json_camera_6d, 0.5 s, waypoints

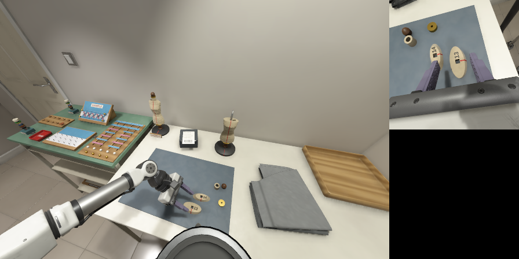R -28 301 550, 68 67 31, -28 62 -73, 59. Base. Head 9 40. Camera 656, 0 -76 -65
{"arm": {"position": [-0.028, 0.301, 0.550], "rotation": [0.679, -0.409, -0.610, -0.282, 0.621, -0.731], "gripper": 0.059}, "base": [0.000, 0.000, 0.000], "head": [0.155, 0.701]}

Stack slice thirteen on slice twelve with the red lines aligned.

{"arm": {"position": [-0.030, 0.305, 0.549], "rotation": [0.681, -0.408, -0.609, -0.285, 0.618, -0.733], "gripper": 0.051}, "base": [0.000, 0.000, 0.000], "head": [0.155, 0.701]}
